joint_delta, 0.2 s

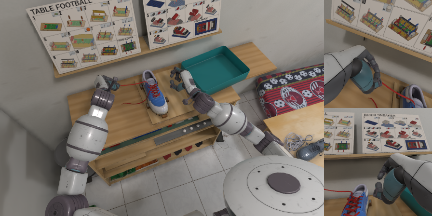R joints 71 29 -38 116 -8 -55 83, 860 -54 960, 71 45 -54, 70 -37 61, 1, tips 24 42 133, 27 74 135, 9 54 93. L joints 95 51 -50 99 44 -60 93, 928 246 980, 41 -58 -70, -82 -57 -1, 0, tips 25 -49 134, 29 -65 136, 9 -56 78. Torso joints 316. Base. Camera 176 271 1826, 51 -20 -84, -37 -93 0

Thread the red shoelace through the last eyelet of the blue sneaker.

R500500500500501500500501t500500500i500500500m500500500 L522464461468428395515500t500491495i501509494m500501500 B500500500
